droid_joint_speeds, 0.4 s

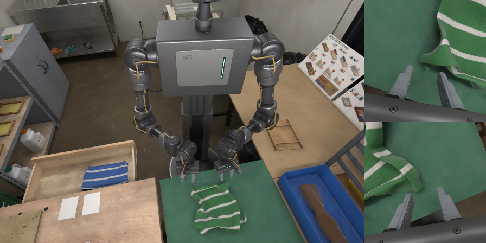R joints 3 9 -41 108 -13 -94 59, 378 -80 894, 24 -1 -97, -6 -100 0, 42. L joints 7 16 -53 111 11 -97 61, 371 118 896, 24 8 -97, 32 -95 0, 45. Torso joints 944. Base. Camera 784 -81 1864, -63 -1 -77, 2 100 -4

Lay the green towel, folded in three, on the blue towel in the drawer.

[0.06, 0.05, -0.18, -0.01, 0.04, 0.00, 0.21, 0.62, 0.16, 0.00, -0.32, -0.05, 0.13, -0.16, 0.70, 0.64, 0.000, 0.000, 0.000, 0.000]
